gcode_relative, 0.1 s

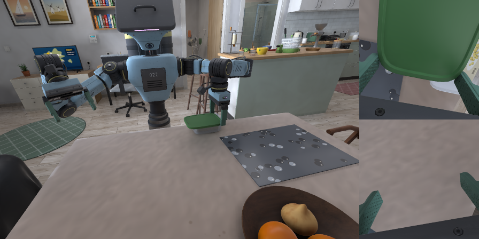R 480 -291 194, 52 41 -75, 61 -79 0, 110. L 465 251 96, 2 -1 -100, -100 -4 -2, 106. Camera 1068 -4 421, -88 13 -46, 17 98 -5

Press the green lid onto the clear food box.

T2 G91 G1 X-19.2 Y8.2 Z-0.8 A-0.1 B0.0 C0.2 S104.4
